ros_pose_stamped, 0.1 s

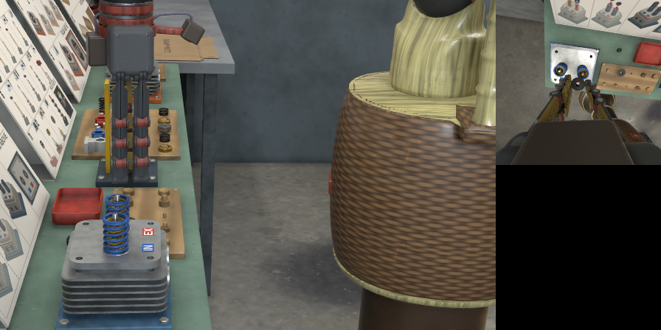R 465 465 186, 0 -1 -100, 39 -92 1, 29. Camera 225 1397 534, 9 -94 -34, -99 -11 5
pose: {position: {x: 0.4648, y: 0.4650, z: 0.1860}, orientation: {x: 0.980, y: 0.197, z: -0.001, w: 0.005}}
gripper: {position: 0.0293}

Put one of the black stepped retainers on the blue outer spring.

pose: {position: {x: 0.4680, y: 0.5072, z: 0.1797}, orientation: {x: 0.980, y: 0.197, z: 0.001, w: 0.000}}
gripper: {position: 0.0247}
